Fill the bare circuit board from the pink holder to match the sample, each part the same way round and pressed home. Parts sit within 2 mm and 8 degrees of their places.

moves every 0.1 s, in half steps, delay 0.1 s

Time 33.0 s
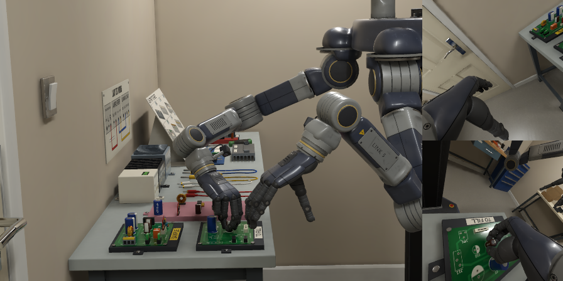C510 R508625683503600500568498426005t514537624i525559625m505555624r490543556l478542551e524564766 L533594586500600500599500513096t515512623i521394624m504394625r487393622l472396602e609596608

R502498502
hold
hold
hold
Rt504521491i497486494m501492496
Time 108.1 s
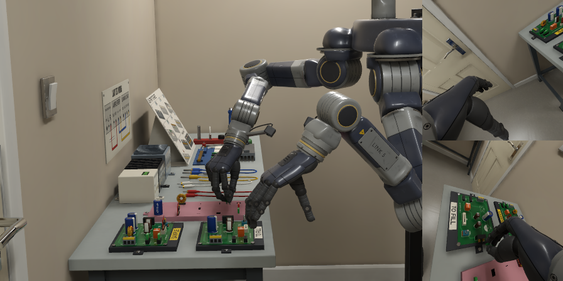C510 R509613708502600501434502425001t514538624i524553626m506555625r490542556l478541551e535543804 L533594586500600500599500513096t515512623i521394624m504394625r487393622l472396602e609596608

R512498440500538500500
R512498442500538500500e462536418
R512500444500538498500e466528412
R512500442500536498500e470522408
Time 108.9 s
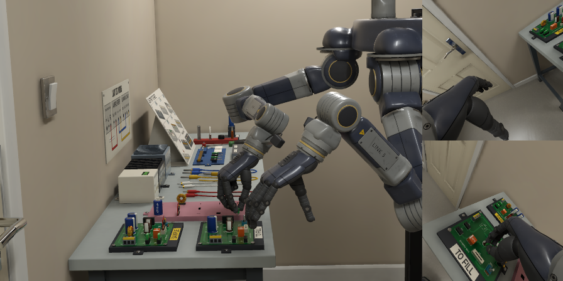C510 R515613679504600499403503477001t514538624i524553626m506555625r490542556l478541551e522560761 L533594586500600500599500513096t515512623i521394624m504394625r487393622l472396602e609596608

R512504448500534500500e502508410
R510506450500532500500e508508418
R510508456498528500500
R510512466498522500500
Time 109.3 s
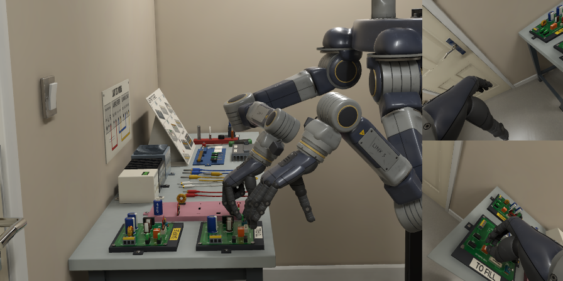C510 R517614668504600498400504500001t514538624i524553626m506555625r490542556l478541551e523562746 L533594586500600500599500513096t515512623i521394624m504394625r487393622l472396602e609596608

R506518478500516500500
R504522486500510500500
R502520494
R502516500
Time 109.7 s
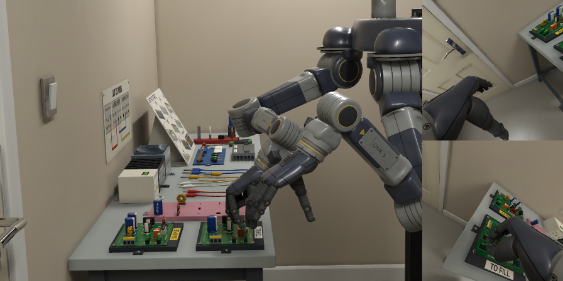C510 R518619662504600497401504514001t514538624i524553626m506555625r490542556l478541551e526565736 L533594586500600500599500513096t515512623i521394624m504394625r487393622l472396602e609596608

R502508502
hold
hold
hold
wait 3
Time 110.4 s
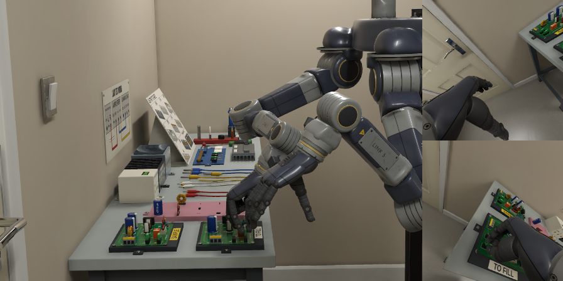C510 R518620662504600497401504514001t514538624i524553626m506555625r490542556l478541551e527565737 L533594586500600500599500513096t515512623i521394624m504394625r487393622l472396602e609596608

R502498504
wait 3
R500500502500502500500
R500502504
R502504504500502498500
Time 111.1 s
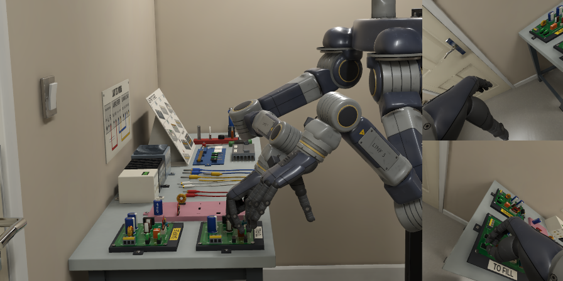C510 R518621662504600497401504514001t514538624i524553626m506555625r490542556l478541551e527565737 L533594586500600500599500513096t515512623i521394624m504394625r487393622l472396602e609596608

R502506502
R502506502
R502506502
R502506502
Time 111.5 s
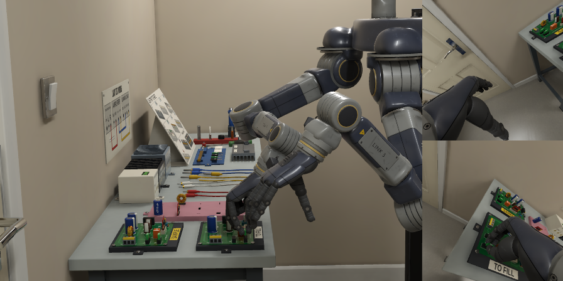C510 R518621662504600497401505515000t514538624i524553625m506555625r490542556l478541551e527566737 L533594586500600500599500513096t515512623i521394624m504394625r487393622l472396602e609596608

hold
hold
hold
hold
R504498502
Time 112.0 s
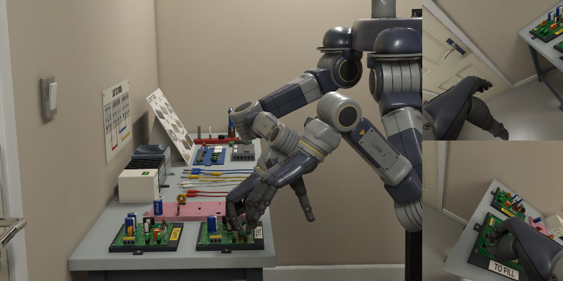C510 R518622662504600497401505515000t514539624i524552625m506555625r490542556l478541551e527566737 L533594586500600500599500513096t515512623i521394624m504394625r487393622l472396602e609596608

R504492502
R504492502500502502500t503512496m500494497r500501499e496492496
R504496502498502504500
R502496500498502506500
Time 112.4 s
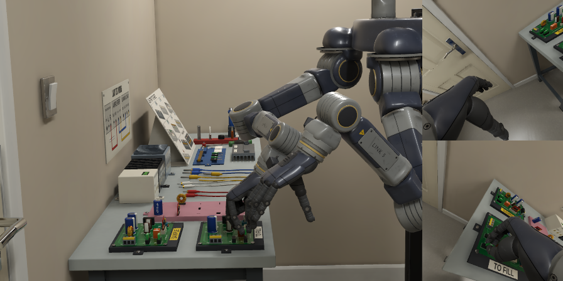C510 R518621662504600497401504516000t514539624i524552625m506555625r490543556l478541551e527565736 L533594586500600500599500513096t515512623i521394624m504394625r487393622l472396602e609596608

R502498500498504506500
hold
R502498502500502502500
hold
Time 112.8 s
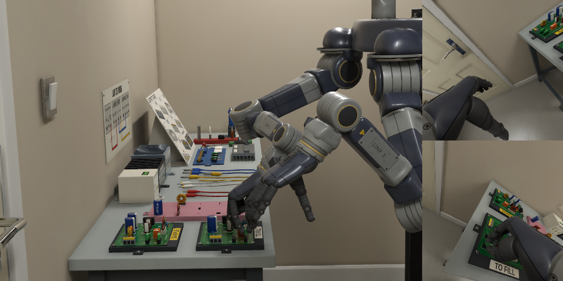C510 R518621662500600496402501518000t515538624i524552625m506554624r490543556l478541551e527565735 L533594586500600500599500513096t515512623i521394624m504394625r487393622l472396602e609596608

hold
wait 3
R502502502498502502500
R500502504
R502504504
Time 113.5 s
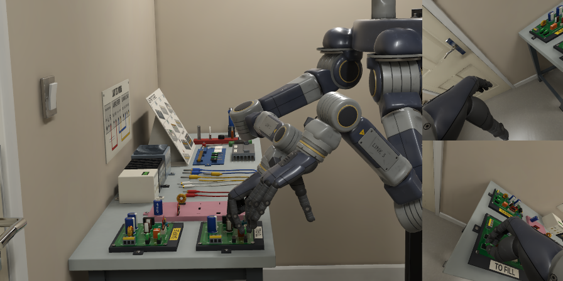C510 R518621662499600495402500519000t515538624i524552625m506554624r490543556l478541551e527566735 L533594586500600500599500513096t515512623i521394624m504394625r487393622l472396602e609596608

R502506502
R502506502
R502508502
hold
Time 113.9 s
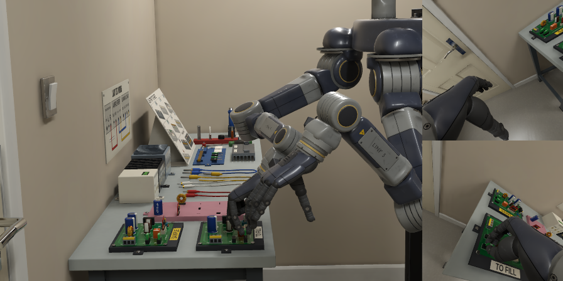C510 R518622662499600495402500519000t515538624i524552625m506554624r490543556l478541551e527566736 L533594586500600500599500513096t515512623i521394624m504394625r487393622l472396602e609596608

hold
hold
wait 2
R504508502t503521492i497490496m500490496r500500501
R506512502t505532484i496484493m499485492l500500501
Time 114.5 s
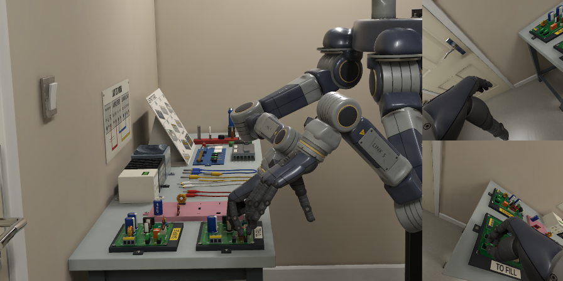C510 R518622662499600495402500519000t515538624i524552625m506554624r490543556l478541551e527566736 L533594586500600500599500513096t515512623i521394624m504394625r487393622l472396602e609596608

R506518504500500500500t506535482i496483492m498483491
R506524504i496482491m498483490l500501500
R506526504m497483490r500500499l500500499
R506528504t506534481m498484491
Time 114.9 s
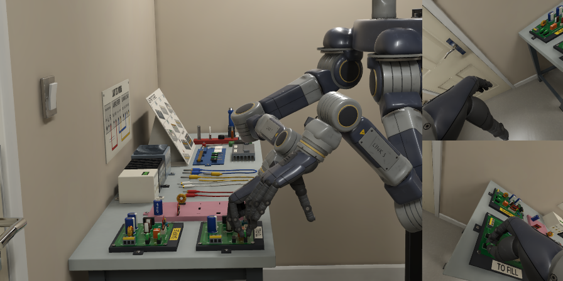C510 R518623662498600494402499519000t514540624i523552625m507554624r490543557l478542552e528567736 L533594586500600500599500513096t515512623i521394624m504394625r487393622l472396602e609596608

hold
hold
R506520504
R506514504
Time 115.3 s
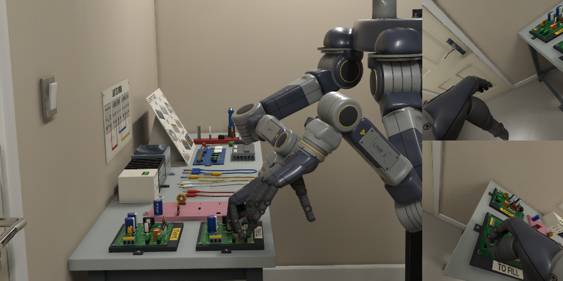C510 R518624662498600495402499519000t514539624i525550625m506553623r490543556l478542551e528567736 L533594586500600500599500513096t515512623i521394624m504394625r487393622l472396602e609596608

R506508504
R506504504
hold
R506504504
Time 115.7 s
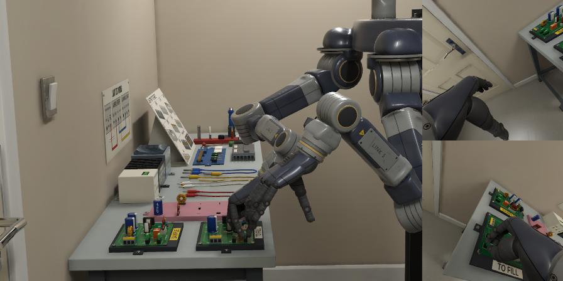C510 R518624662498600495402499519000t514539624i525551625m506554623r490543556l478542551e528567736 L533594586500600500599500513096t515512623i521394624m504394625r487393622l472396602e609596608

hold
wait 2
Rt503519492i496492496m500492496
R504502504t499500500i500499500m500499500
Rt500499500i501501500m500501500
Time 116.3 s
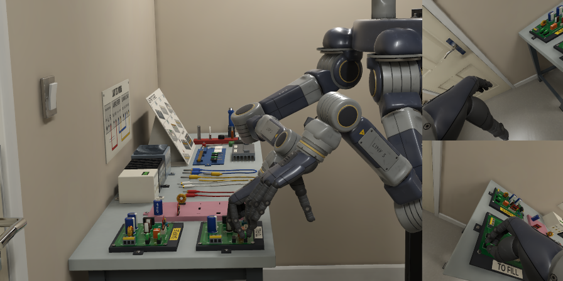C510 R518624662498600495402499519000t514539624i525552625m506554623r490543556l478542551e528567736 L533594586500600500599500513096t515512623i521394624m504394625r487393622l472396602e609596608

R504498502t500498500i501502500m499503500e498492500
R504486502t500498499i500504499m500504500
R502470506t500493500i500510500m500509501r500499502l500499501
R494460518500492500500t501492500i499513500m500510501r500497503l501497503
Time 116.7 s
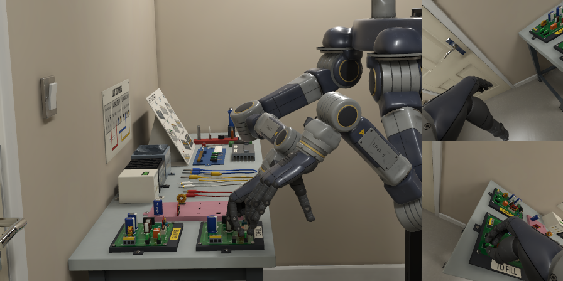C510 R518621662499600495402500519006t514536624i526555625m506558624r490543556l478541551e527566735 L533594586500600500599500513096t515512623i521394624m504394625r487393622l472396602e609596608

R486460534500482500500i499509500m500506501r500498506l501498505
R478470552500474500500i498504500r500499504e476478576
R474482566500468500500
R470488570502464500500m501500500r500500502l501500502
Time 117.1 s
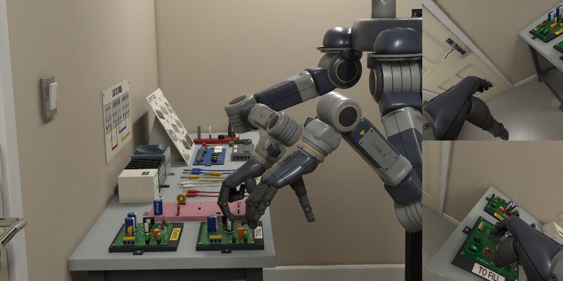C510 R514614671499600495400500504023t515529624i524566625m506566625r490540561l478539556e523562746 L533594586500600500599500513096t515512623i521394624m504394625r487393622l472396602e609596608

R470492570502462500500e499482610
R472494570500462500500r500500502l500500502e507476610
R472496570500464500500r500500502l500500502e517476610
R472498570502464500500r500500502e525474604
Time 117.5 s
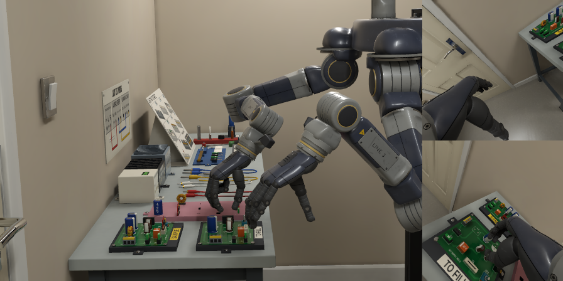C510 R507613686501600496403500475023t515528624i524566625m507566625r490540564l479539558e523558771 L533594586500600500599500513096t515512623i521394624m504394625r487393622l472396602e609596608

R470498572502464500500r500500502l500500501e531470598
R470500572500464500500e538466592
R470500570500462500500e540460582
R470500570500462500500e538452568
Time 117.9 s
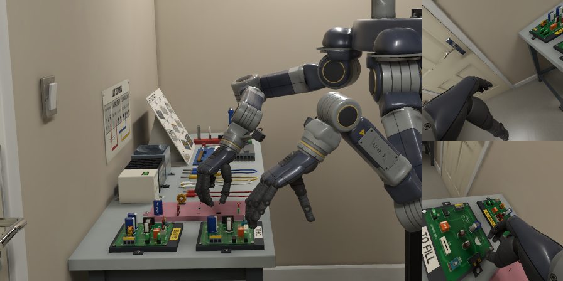C510 R500613702502600497414500449023t515528624i524566625m507566625r490540566l478539559e530551793 L533594586500600500599500513096t515512623i521394624m504394625r487393622l472396602e609596608

R470500570500462500500e534444556
R472498568502462502500
R470498568502464502500
R470500568500464500500
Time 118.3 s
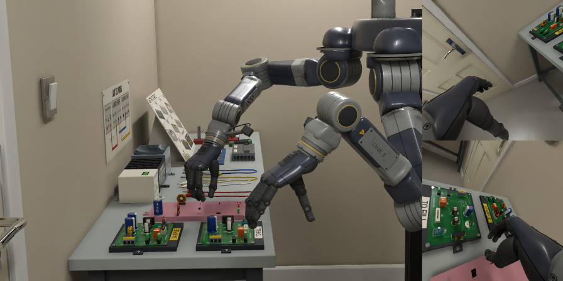C510 R492613719502600499435500424023t515528624i524566625m507566625r490540566l478539559e539537808 L533594586500600500599500513096t515512623i521394624m504394625r487393622l472396602e609596608

R470500568500464502500
R472500568500464502500
R474500568500462500500
R472500568500460500500
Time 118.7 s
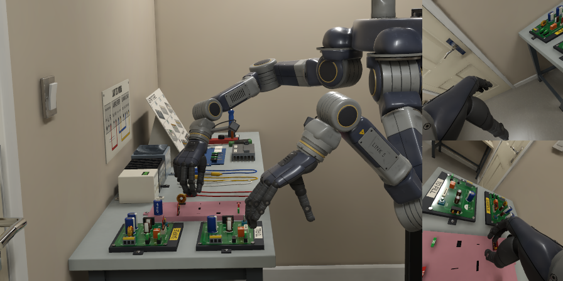C510 R485613735501600499457500410023t515528624i524566625m507566625r490540566l478539559e546544813 L533594586500600500599500513096t515512623i521394624m504394625r487393622l472396602e609596608

R472502566500460502500e502530496
R474504564500464502500
R476506560502466502500
R478514552502470502500
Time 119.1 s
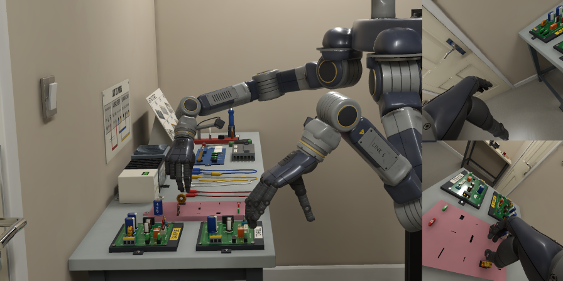C510 R479614747501600499481499402023t515528624i524566625m507566625r490540566l478539559e546549813 L533594586500600500599500513096t515512623i521394624m504394625r487393622l472396602e609596608

R482522542500476502500
R492530524500486502500
R498532508
R502528502502500500500e494506492
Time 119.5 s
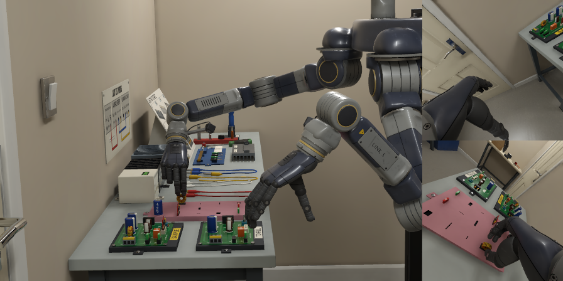C510 R476619755500600499496499400023t515528624i524566625m507566625r490540566l478539559e544553809 L533594586500600500599500513096t515512623i521394624m504394625r487393622l472396602e609596608

R502518500
R502508500
hold
R502500500
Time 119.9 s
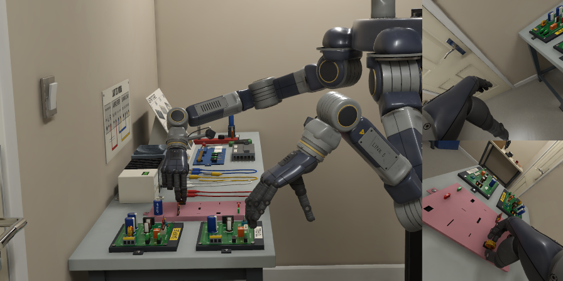C510 R476623755500600500495500400023t515528624i524566625m507566625r490540566l478539559e543555808 L533594586500600500599500513096t515512623i521394624m504394625r487393622l472396602e609596608

hold
hold
hold
R502498500
hold
R502498498
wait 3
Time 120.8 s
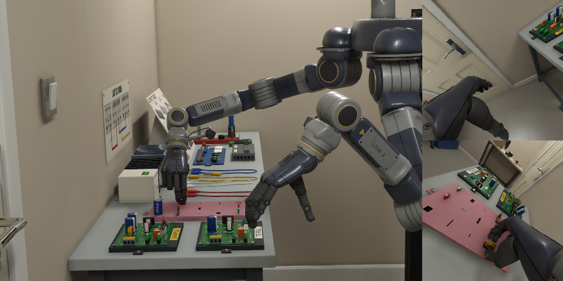C510 R476623754500600500495500400023t515528624i524566625m507566625r490540566l478539559e543555808 L533594586500600500599500513096t515512623i521394624m504394625r487393622l472396602e609596608

R500498500t500503500i500496500m500496500
hold
R500498500i500496500m500496500
Rt500503500i500496500m500496500
Ri500496500m500496500
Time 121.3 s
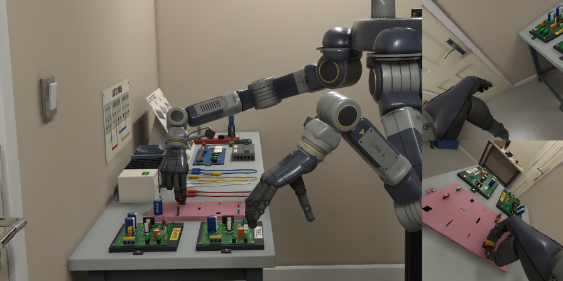C510 R476623754500600500495500400016t515531624i524562625m507561625r490540566l478539559e543555808 L533594586500600500599500513096t515512623i521394624m504394625r487393622l472396602e609596608

Rt500503500i500496500m500496500
Ri500495500m500495500
Rt500499500i500499500m499500500
Rt501504499i499499499m499499499r500500499
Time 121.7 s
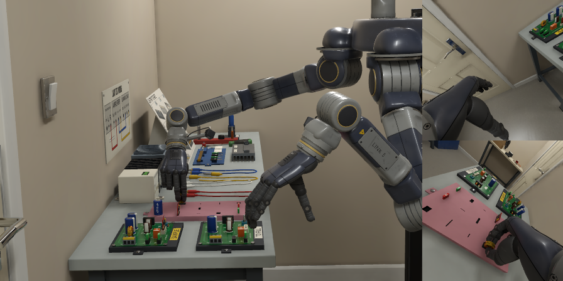C510 R476623754500600500495500400010t515532624i524558626m507558626r490540566l478539559e543555808 L533594586500600500599500513096t515512623i521394624m504394625r487393622l472396602e609596608

R502498502t501510497i499497498m499497498r500500497l501501498
R502496502t501513496i499495498m500495497
R502492500t501511497r500500497l501501497
R502488500i499494498m500494497r500500497
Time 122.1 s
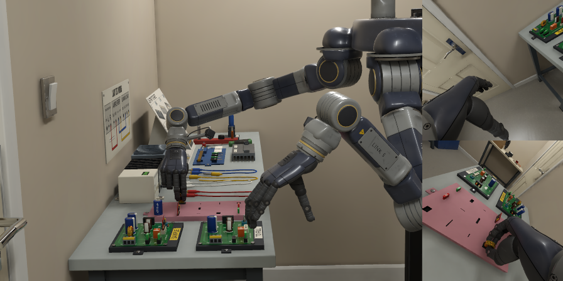C510 R476622754500600500495500400008t515535623i524558625m506558625r490540563l479540557e543555808 L533594586500600500599500513096t515512623i521394624m504394625r487393622l472396602e609596608

R502486500m500494498r500500497l500500498
R502482502r500500497l500500498
R500480500r500500497l500500498
R500484500
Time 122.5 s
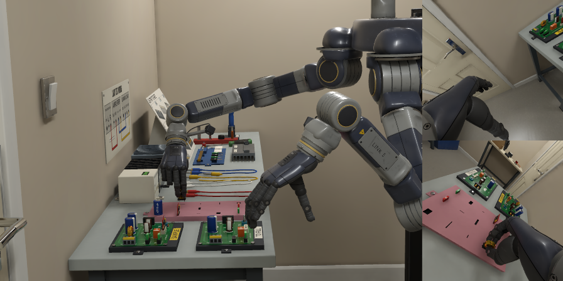C510 R476619755500600500495500400008t515535624i524557625m507558625r490540560l479540554e543553809 L533594586500600500599500513096t515512623i521394624m504394625r487393622l472396602e609596608

R502488498r500501498l500501498
R504492500
hold
Rr499501499l500501499
